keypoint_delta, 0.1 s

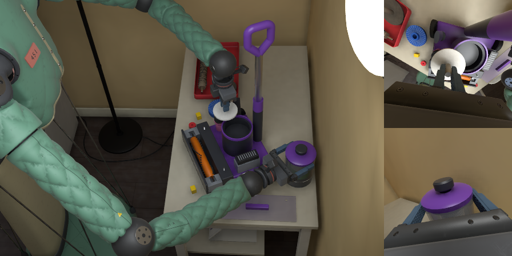R 244 1528 1063, 87 -1 50, 50 1 -87, 100. L -6 1444 1234, -1 100 0, 34 0 -94, 14. Base. Camera 1652, -7 78 62, 100 8 0

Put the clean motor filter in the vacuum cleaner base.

R499504499505500492495501509 L528501463498500513507501487 B500500500
